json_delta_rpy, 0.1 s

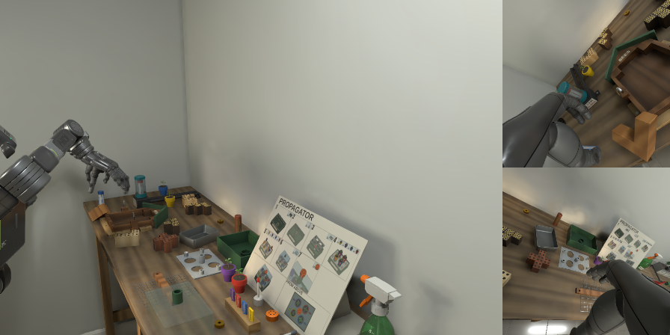R 435 21 284, 0 0 -100, 100 0 0, 96, tips 15 -12 123, 21 106 124, 4 106 125, -13 107 122, -28 104 102. L 261 526 175, -8 16 -98, -92 -39 1, 47, tips 15 -16 125, 24 -77 126, 6 -78 126, -10 -41 66, -21 -39 59. Base. Camera 803 -1408 713, 8 97 -25, 100 -8 -1

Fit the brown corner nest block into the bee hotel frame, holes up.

{"right": {"position": {"x": 0.5, "y": 0.2, "z": -0.2}}, "left": {"position": {"x": 1.7, "y": -2.8, "z": -1.5}, "rotation": {"roll": 0.7, "pitch": 0.4, "yaw": 1.2}, "grip": 0.45}}
